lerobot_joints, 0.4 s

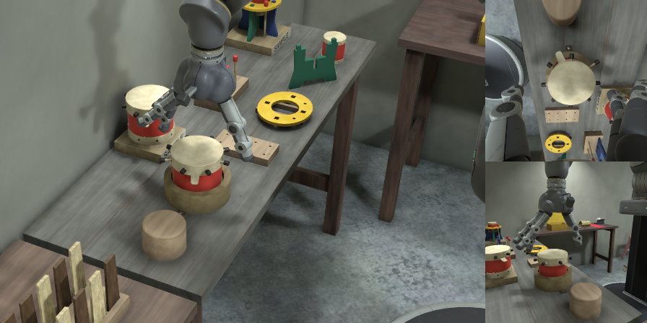R joints 0 42 6 92 -21 52 5, 665 43 142, 3 -1 -100, 99 -15 3, 152, tips 0 -93 176, 30 122 159, 0 91 178, -30 124 157. Torso joints 686. Camera 208 1260 1021, 24 -78 -58, -95 -32 3
{"j1.pos": 0.1, "j2.pos": 41.9, "j3.pos": 6.3, "j4.pos": 92.2, "j5.pos": -20.8, "j6.pos": 51.9, "j7.pos": 4.7, "grip.pos": 100, "thumb_x.pos": 0.0, "thumb_y.pos": -93.0, "thumb_z.pos": 175.9, "index_x.pos": 30.3, "index_y.pos": 121.9, "index_z.pos": 159.5, "middle_x.pos": 0.0, "middle_y.pos": 90.6, "middle_z.pos": 178.3, "ring_x.pos": -30.3, "ring_y.pos": 124.4, "ring_z.pos": 157.2, "t1.pos": 685.6}

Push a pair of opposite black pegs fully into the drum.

{"j1.pos": 0.8, "j2.pos": 47.0, "j3.pos": 7.1, "j4.pos": 87.1, "j5.pos": -21.6, "j6.pos": 54.3, "j7.pos": 0.4, "grip.pos": 100, "thumb_x.pos": 0.0, "thumb_y.pos": -92.2, "thumb_z.pos": 176.3, "index_x.pos": 30.3, "index_y.pos": 125.6, "index_z.pos": 156.0, "middle_x.pos": 0.0, "middle_y.pos": 89.8, "middle_z.pos": 178.4, "ring_x.pos": -30.3, "ring_y.pos": 124.5, "ring_z.pos": 157.1, "t1.pos": 685.6}
